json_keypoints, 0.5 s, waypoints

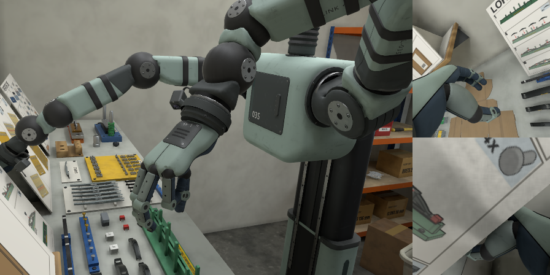R 725 -206 68, 1 -1 -100, 98 -19 1, 46, tips 12 10 104, 20 69 106, 5 69 105, -8 34 55. L 466 292 261, 0 -1 -100, -88 -48 0, 45, tips 13 -10 104, 20 -68 105, 5 -68 105, -8 -34 55. Base. Camera 596 672 470, -41 -87 -26, -91 41 8
{"right": {"points": [723.4, -205.5, 187.7, 692.1, -199.8, 67.4, 757.1, -212.5, 68.1], "thumb": [12.1, 10.0, 104.2], "index": [20.4, 68.9, 105.5], "middle": [5.0, 68.8, 105.4], "ring": [-8.3, 33.8, 55.2]}, "left": {"points": [465.8, 292.6, 381.4, 437.4, 276.0, 261.5, 494.3, 307.2, 261.3], "thumb": [12.6, -10.4, 104.4], "index": [20.2, -68.1, 105.5], "middle": [5.0, -67.9, 105.5], "ring": [-8.2, -33.6, 55.4]}, "base": [0.0, 0.0, 0.000]}

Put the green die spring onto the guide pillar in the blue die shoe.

{"right": {"points": [723.6, -205.3, 176.9, 692.4, -199.6, 56.5, 757.5, -212.3, 57.3], "thumb": [12.1, 9.8, 104.2], "index": [20.4, 68.2, 105.5], "middle": [5.0, 69.0, 105.4], "ring": [-8.4, 34.6, 54.7]}, "left": {"points": [465.8, 292.7, 381.4, 437.5, 276.2, 261.5, 494.3, 307.4, 261.3], "thumb": [12.7, -10.8, 104.4], "index": [20.2, -68.6, 105.4], "middle": [5.0, -67.9, 105.4], "ring": [-8.2, -33.6, 55.5]}}
